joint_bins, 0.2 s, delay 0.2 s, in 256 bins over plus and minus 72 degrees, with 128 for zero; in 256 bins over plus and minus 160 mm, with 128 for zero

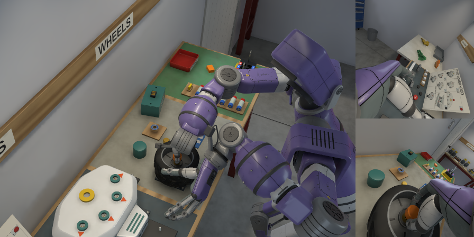R joints 117 -14 -102 64 85 -114 158, 481 76 968, 0 0 -100, 11 -99 0, 27, tips 16 25 124, 24 67 125, 6 66 125, -10 40 63. L joints 26 108 23 127 63 -98 172, 456 441 1249, 86 14 -50, 31 -91 28, 96, tips 15 12 123, 21 -106 124, 4 -106 125, -13 -107 122. Torso joints 441. Base. Camera 370 1076 2149, 9 -71 -70, -98 -19 7

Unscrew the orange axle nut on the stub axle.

126 140 131 152 108 139 98 31 128 130 127 128 128 128 128 127 127 128 128 127 128 128 128 128 128 128 128 255 128 128 128 128 128 128 128 128 128 128 128 128 128 128 128 128
